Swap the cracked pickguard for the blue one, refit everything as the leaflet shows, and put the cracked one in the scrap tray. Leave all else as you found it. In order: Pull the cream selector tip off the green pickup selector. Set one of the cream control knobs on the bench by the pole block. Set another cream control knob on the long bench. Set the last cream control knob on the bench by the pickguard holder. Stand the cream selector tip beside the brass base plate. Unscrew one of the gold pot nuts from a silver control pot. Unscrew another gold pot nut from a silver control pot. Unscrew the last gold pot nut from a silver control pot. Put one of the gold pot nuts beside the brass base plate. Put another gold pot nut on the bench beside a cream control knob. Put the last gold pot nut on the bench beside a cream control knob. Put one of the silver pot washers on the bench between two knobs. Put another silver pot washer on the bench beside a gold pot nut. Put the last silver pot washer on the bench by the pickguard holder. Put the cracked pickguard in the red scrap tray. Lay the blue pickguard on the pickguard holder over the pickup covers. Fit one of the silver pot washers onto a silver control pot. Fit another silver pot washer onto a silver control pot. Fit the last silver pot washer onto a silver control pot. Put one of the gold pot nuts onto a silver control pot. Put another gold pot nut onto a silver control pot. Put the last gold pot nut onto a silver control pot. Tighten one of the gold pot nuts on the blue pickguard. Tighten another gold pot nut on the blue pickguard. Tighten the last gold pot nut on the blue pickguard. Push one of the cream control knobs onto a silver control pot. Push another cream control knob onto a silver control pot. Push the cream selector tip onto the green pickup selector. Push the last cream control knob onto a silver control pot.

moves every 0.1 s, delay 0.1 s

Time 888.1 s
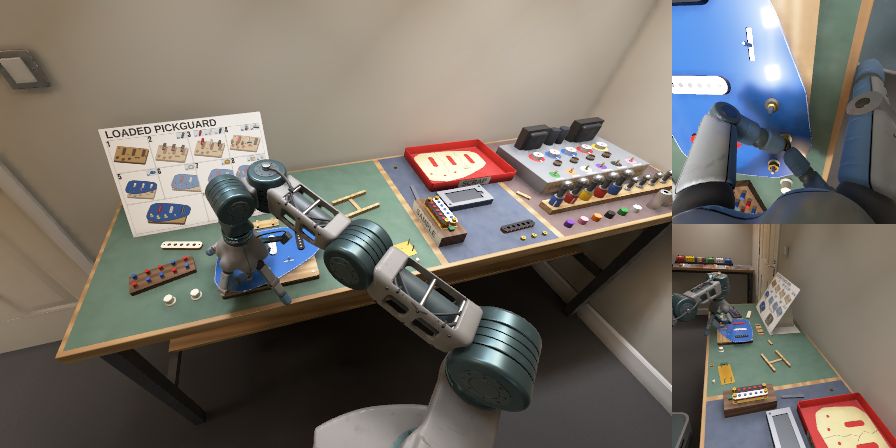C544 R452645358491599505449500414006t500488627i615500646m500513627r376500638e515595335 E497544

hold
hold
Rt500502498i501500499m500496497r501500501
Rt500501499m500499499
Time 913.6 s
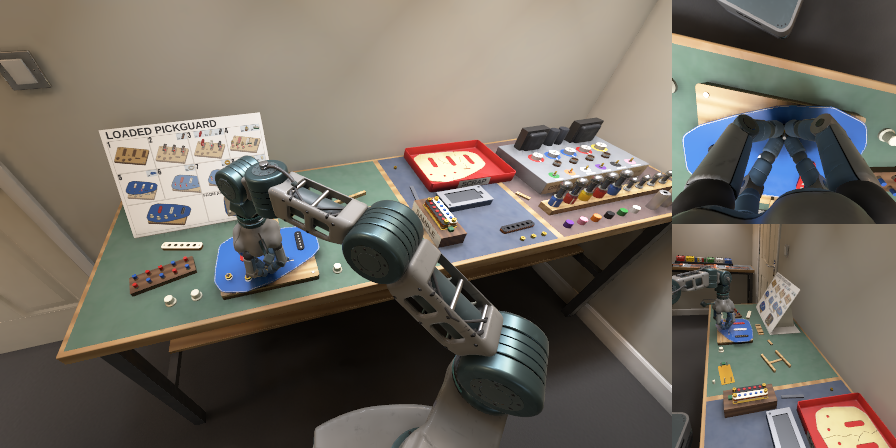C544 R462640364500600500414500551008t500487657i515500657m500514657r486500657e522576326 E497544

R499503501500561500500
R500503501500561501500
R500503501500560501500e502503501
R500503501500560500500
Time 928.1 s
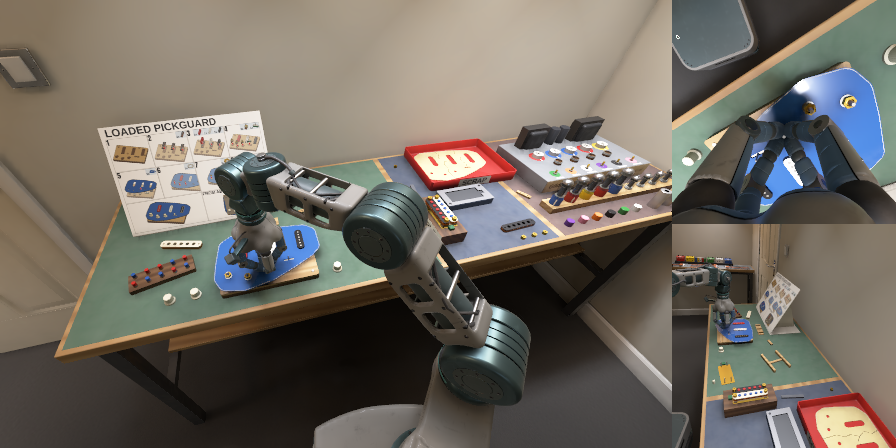C544 R462638365500600500470500595002t500490656i511500656m500511656r490500656e522567326 E497544

R499506501500558500500i492500496m500494497r507500496
R500506501500558500500t500504498i491500495m500491495r509500495
R500506501500557500500e500504501
R499507501500554500500
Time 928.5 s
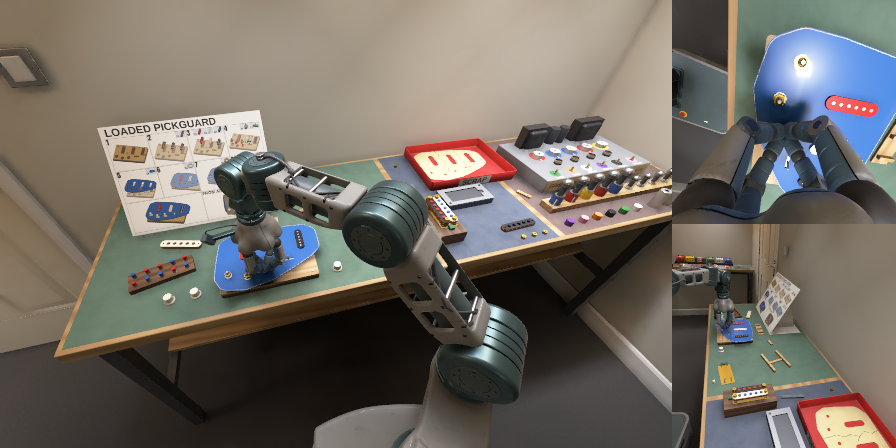C544 R462638365500600500552500585000t500491655i510500656m500510655r490500656e523567326 E497544

R499507501500550500500
R500508501500544500500
R500509501500540500500i493500497m500492496r507500497
R500509501500537500500
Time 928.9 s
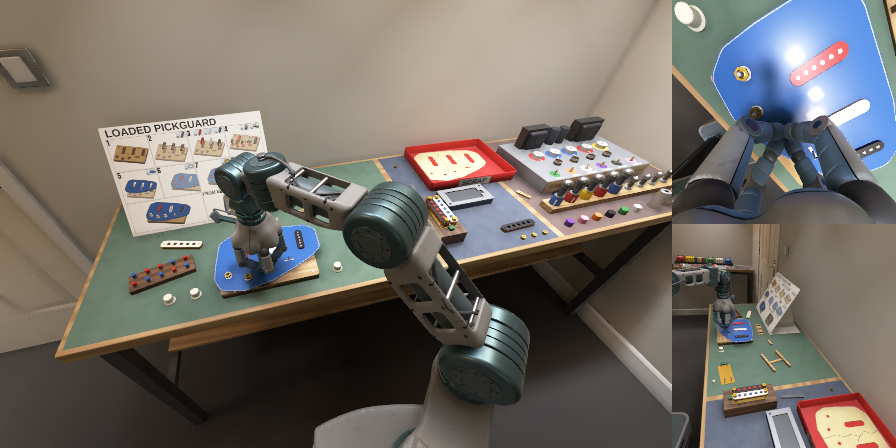C544 R462638365500600500595500533001t500490656i510500655m500510655r491500655e523567326 E497544

R500509501500535499500
R500509501500534499500
R500509501499532499500i492500496r509500496e499506502
R500509501499521500500
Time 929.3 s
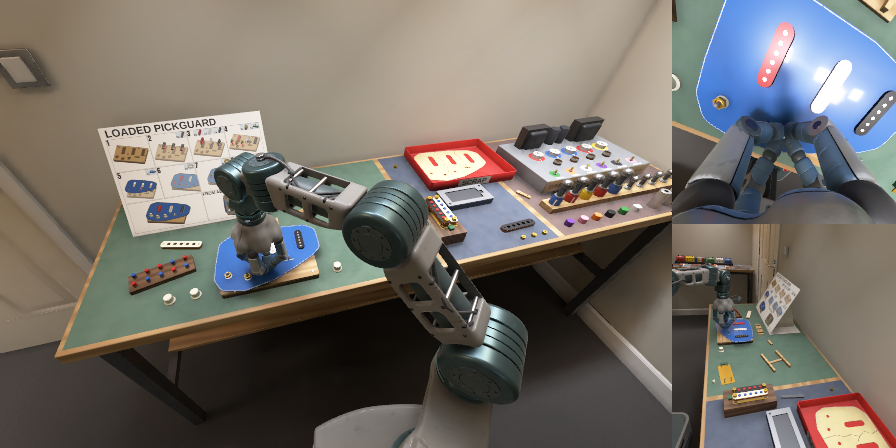C544 R462638365500600500599500483001t500491656i510500656m500511655r490500656e522567327 E497544

hold
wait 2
R500508501t500502499i496500498m500496498r504500498
R500507501t500499500i501500500m500499500r500500499
R500505501t500498500i502500500m500502500r498500500
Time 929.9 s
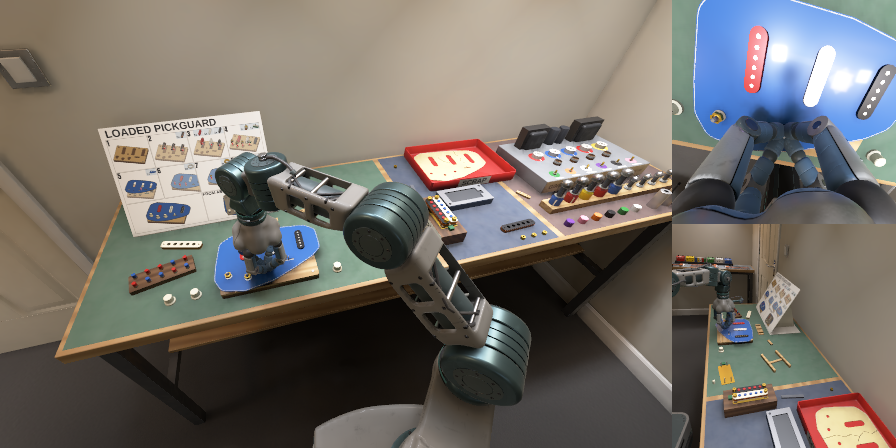C544 R462638365500600500596500472002t500490656i510500656m500511656r489500656e523568327 E497544

R500503501t500496500i504500500m500504500r496500500
R500500500t500489501i511500501m500511501r489500501
R500497500500497500500t500487501i513500501m500514501r487500501
R500493500500477500500t500491501i510500501m500510501r488500501
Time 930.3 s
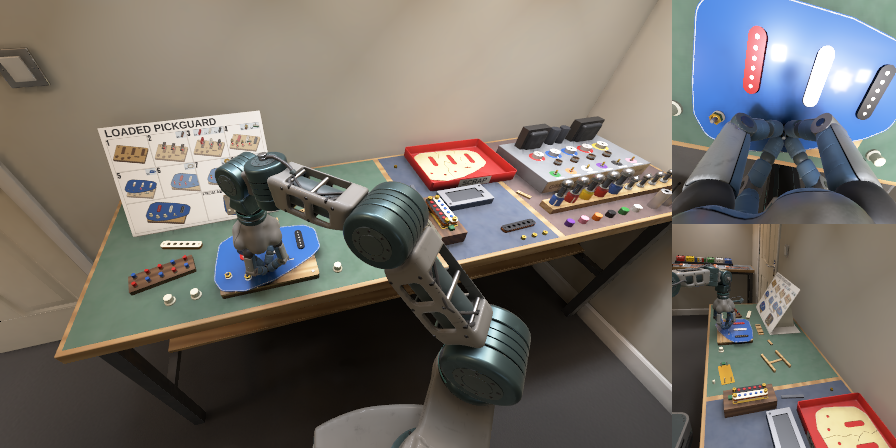C544 R462638364500600500596500473020t500480656i519500656m500520656r481500656e523567326 E497544

R500491500500456500500i505500501m500504501r495500501
R500491500500447500500i501500501r499500501
R499493500500444500500t500500501
R497494499500444500500
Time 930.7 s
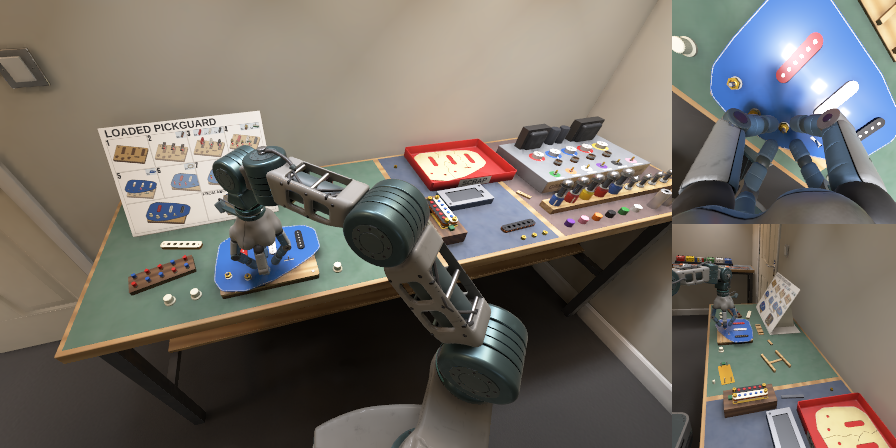C544 R462634364500600500589500545028t500476657i524500657m500524657r476500657e523566326 E497544

R496494497500444500500r501500500e496502500
R495496496500444500500e498503498
R495498497500444500500e496502499
R494500496500444500500e496501499
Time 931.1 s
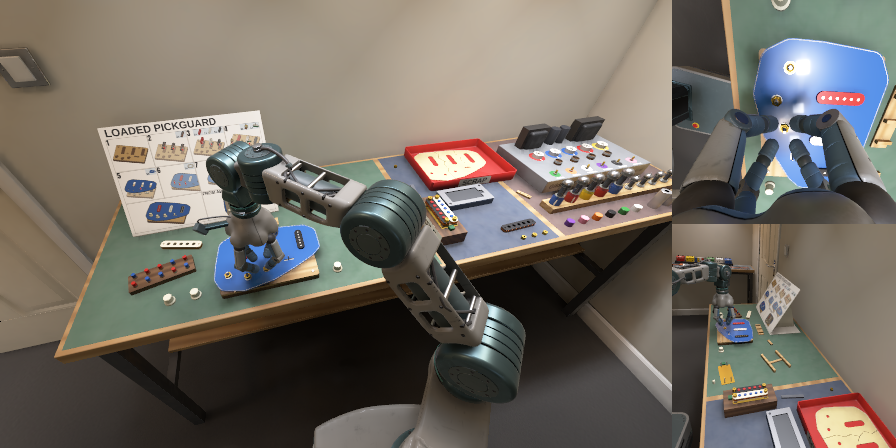C544 R460632363500600500526500597028t500477658i523500658m500524657r476500657e521566326 E497544

R494500496500445500500e496501499
R494500496500444500500e494501500
R494500496500444500500e495502500
R493500496500444500500
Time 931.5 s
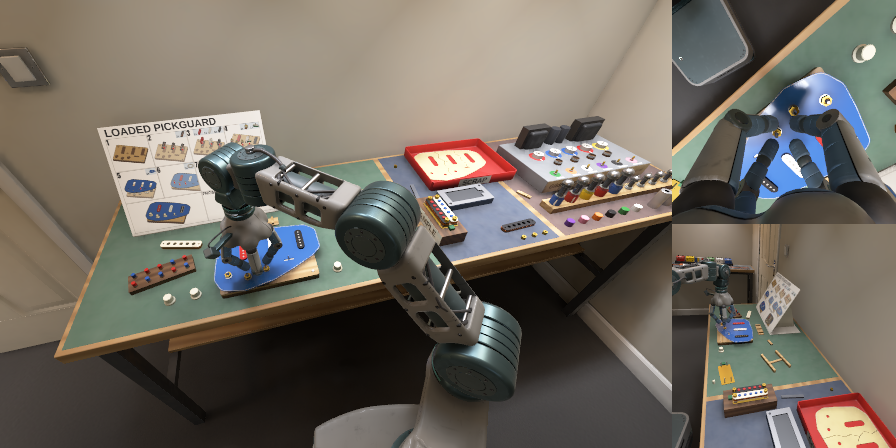C544 R457632361500600500445500584028t500477658i523500658m500524657r477500657e520567325 E497544

R493500496500444500500
R493501496500444500500
R494501496500445500500
R495501497500445500500
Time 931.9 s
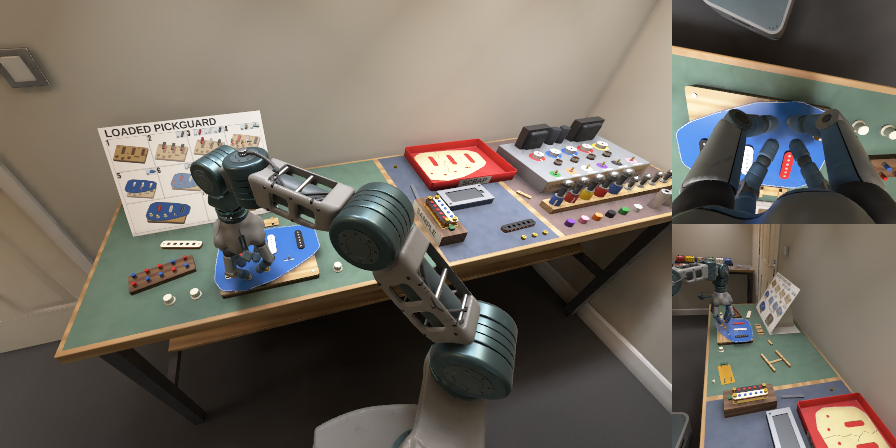C544 R454633360500600500401500515028t500477658i523500658m500524657r477500657e517567325 E497544

R495502497500444500500e496505500
R496504497500444500500
R497506498500444500500
R498507499500444500500
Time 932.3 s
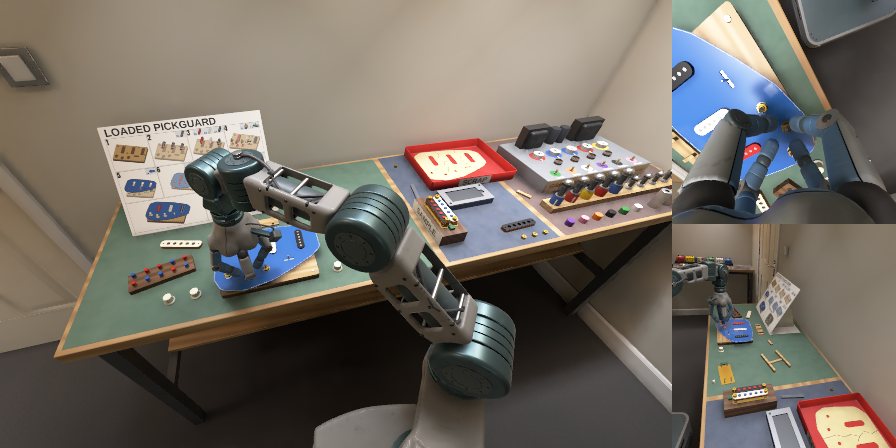C544 R452634359500600500423500436028t500477658i523500658m500524657r477500657e516568325 E497544

R499508500500444500500
R500508499500444500500
R500508500500444500500
R500507500500445500500e501504499
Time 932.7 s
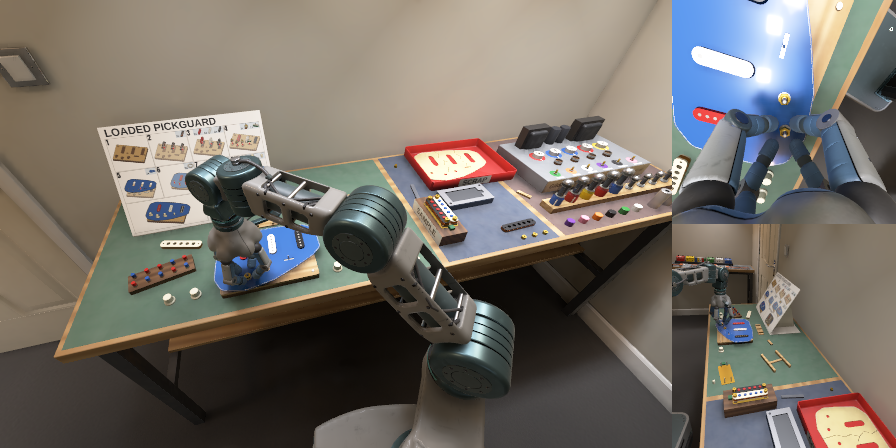C544 R452637358501600500497500400028t500477658i523500658m500524657r477500657e516569325 E497544

R500506500500445501500e502505500
R501503500500444501500
R500503500500447500500t500499500
R499503500500467500500i501500500
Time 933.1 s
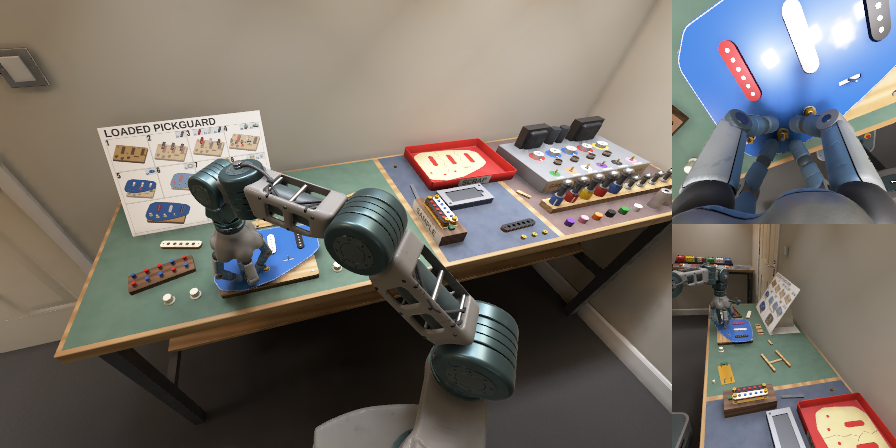C544 R452638359500600500571500429027t500478657i523500657m500524657r477500657e516570325 E497544

hold
hold
Rt500499501i502500501
Rt500504501i497500501m500496501r504500501
Rt500504500i496500500m500496500r504500500
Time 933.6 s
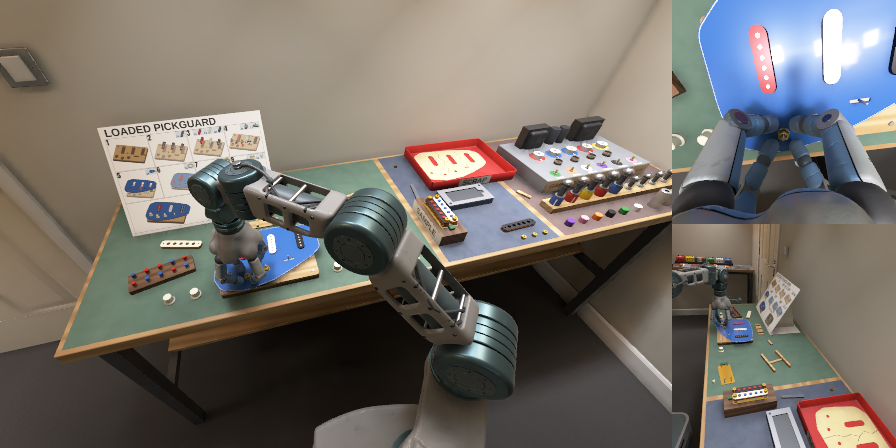C544 R452638359500600500577500437027t500477657i523500657m500523657r477500657e516570325 E497544

Rt500505500i495500500m500495500r505500500
R501503500500500499500t500506500i495500500m500495500r506500500
Ri495500500m500495500
Rt500505500i495500500m500495500r501500500
